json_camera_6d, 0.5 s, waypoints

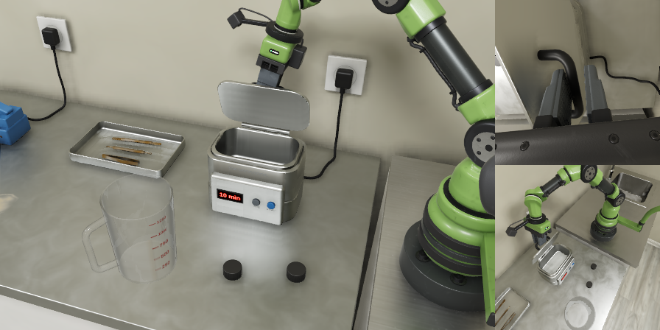R 40 -157 966, -25 78 57, 30 -50 82, 18. Camera 1573, 1 -80 -60
{"arm": {"position": [0.040, -0.157, 0.966], "rotation": [-0.920, -0.377, 0.107, 0.298, -0.496, 0.815], "gripper": 0.018}}

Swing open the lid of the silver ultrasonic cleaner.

{"arm": {"position": [0.053, -0.174, 1.004], "rotation": [-0.894, -0.424, 0.146, 0.274, -0.259, 0.926], "gripper": 0.017}}
